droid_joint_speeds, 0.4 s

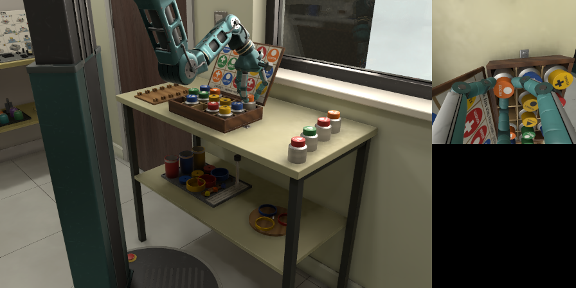R joints -54 14 100 -28 -85 -137, 363 307 76, 0 0 -100, -99 -12 0, 32, tips 0 -24 152, 21 12 153, -21 12 152. Torso joints 685. Base. Camera 233 -998 498, 1 91 -42, 100 -2 -1

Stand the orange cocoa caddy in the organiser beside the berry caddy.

[0.00, -0.02, -0.08, 0.00, 0.09, 0.04, 0.88, 0.000, 0.000, 0.000, 0.000, 0.000, 0.000, 0.000, 0.000, 0.000, 0.000, 0.000, 0.000, 0.000]
